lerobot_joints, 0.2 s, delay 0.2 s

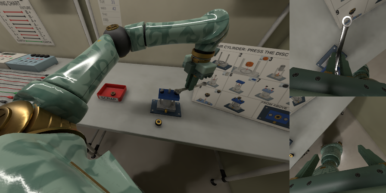R joints 146 45 -102 100 -104 129 -171, 464 -227 263, 0 0 -100, 0 -100 0, 110. L joints 117 27 -91 84 141 -118 68, 568 133 131, 1 -1 -100, -48 -88 0, 13. Torso joints 217. Base. Head 42 44. Camera 182 55 394, 54 48 -69, 67 -75 0
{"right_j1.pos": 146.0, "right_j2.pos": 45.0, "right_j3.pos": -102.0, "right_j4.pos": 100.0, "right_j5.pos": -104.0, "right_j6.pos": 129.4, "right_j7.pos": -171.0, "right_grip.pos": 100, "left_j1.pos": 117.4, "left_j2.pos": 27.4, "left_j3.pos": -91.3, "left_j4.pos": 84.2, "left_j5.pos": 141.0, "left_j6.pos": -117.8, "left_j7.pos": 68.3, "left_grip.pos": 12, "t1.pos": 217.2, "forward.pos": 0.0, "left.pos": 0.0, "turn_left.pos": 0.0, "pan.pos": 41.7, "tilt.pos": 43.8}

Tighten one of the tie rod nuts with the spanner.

{"right_j1.pos": 146.1, "right_j2.pos": 45.0, "right_j3.pos": -102.0, "right_j4.pos": 100.1, "right_j5.pos": -104.0, "right_j6.pos": 129.4, "right_j7.pos": -170.9, "right_grip.pos": 100, "left_j1.pos": 116.3, "left_j2.pos": 26.7, "left_j3.pos": -89.3, "left_j4.pos": 85.3, "left_j5.pos": 141.4, "left_j6.pos": -119.7, "left_j7.pos": 61.4, "left_grip.pos": 0, "t1.pos": 217.2, "forward.pos": -0.2, "left.pos": 0.0, "turn_left.pos": 0.0, "pan.pos": 41.7, "tilt.pos": 43.8}
